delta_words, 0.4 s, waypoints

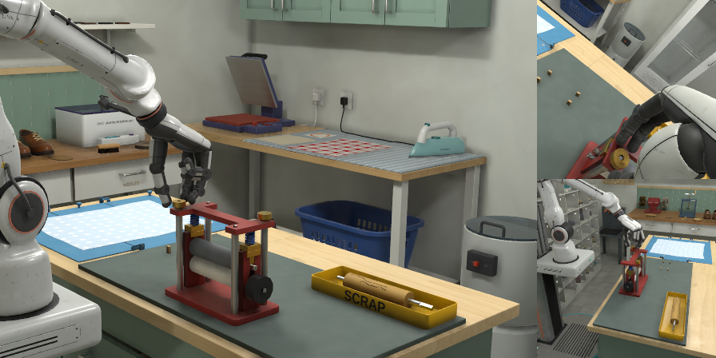R -191 418 1749, 1 100 -1, 71 0 70, 38, tips 21 37 176, 33 96 178, 9 96 178, -14 57 94, -30 55 85. Base. Camera 660, 0 21 98, 100 -1 0

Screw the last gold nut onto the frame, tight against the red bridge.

R right 2 up 1 near 1 ccw 24 close 1t500500500m500500500r500500499l500500500 B500500500
